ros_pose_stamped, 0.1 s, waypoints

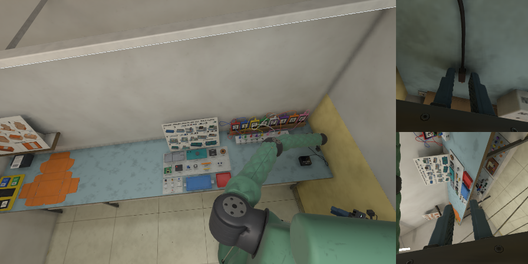R 382 -236 292, 19 88 -43, -21 -39 -90, 24. L 941 -87 21, 42 28 -87, -55 84 0, 22. Base. Camera 3 235 1422, 42 30 -85, 42 -90 -11
right_pose: {position: {x: 0.3819, y: -0.2358, z: 0.2923}, orientation: {x: -0.833, y: 0.142, z: -0.025, w: 0.534}}
right_gripper: {position: 0.0243}
left_pose: {position: {x: 0.9412, y: -0.0872, z: 0.0208}, orientation: {x: -0.276, y: 0.926, z: 0.075, w: 0.247}}
left_gripper: {position: 0.0220}
base: {forward: 0.0000, left: 0.0000, turn_left: 0.000}

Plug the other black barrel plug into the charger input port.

right_pose: {position: {x: 0.3821, y: -0.2363, z: 0.2921}, orientation: {x: -0.833, y: 0.142, z: -0.026, w: 0.534}}
left_pose: {position: {x: 0.9412, y: -0.0873, z: 0.0207}, orientation: {x: -0.282, y: 0.925, z: 0.076, w: 0.243}}
left_gripper: {position: 0.0100}
base: {forward: 0.0000, left: -0.0001, turn_left: 0.000}
